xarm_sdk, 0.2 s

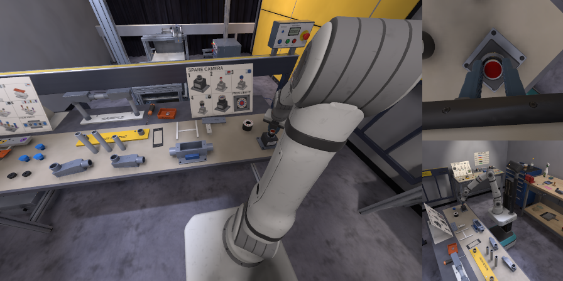R 458 -265 101, 23 -23 -94, -72 -70 0, 25. Base. Head -10 48. Camera 1 136 598, 66 -12 -74, -17 -98 0
arm.set_servo_cartesian([458.1, -264.8, 101.4, -179.9, -19.2, -45.9])
arm.set_gripper_position(194)
base.move(0.0, 0.0, 0.0)
head.move(-10.0, 48.0)

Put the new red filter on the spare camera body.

arm.set_servo_cartesian([458.1, -264.8, 100.2, -179.8, -19.1, -45.9])
arm.set_gripper_position(295)
